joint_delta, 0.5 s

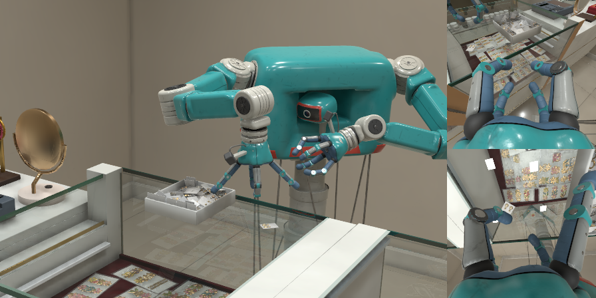R joints 72 58 -50 76 -94 102 41, 546 -342 1026, 1 5 -100, -99 16 0, 39, tips 0 -28 111, 95 0 110, 0 25 111, -95 0 109. L joints 61 22 -63 114 -136 38 -22, 352 -159 1025, 15 -93 -35, -67 -35 66, 44, tips 0 29 123, 29 0 124, 0 -29 123, -28 0 123. Torso joints 451. Camera 2089 -806 1640, -92 23 -30, 24 97 3

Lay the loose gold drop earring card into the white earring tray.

R540430459427460493379499t500501500i502500497m500500500r498500499 L501500500500500500500501t500500500i500500500m500500500r500500500
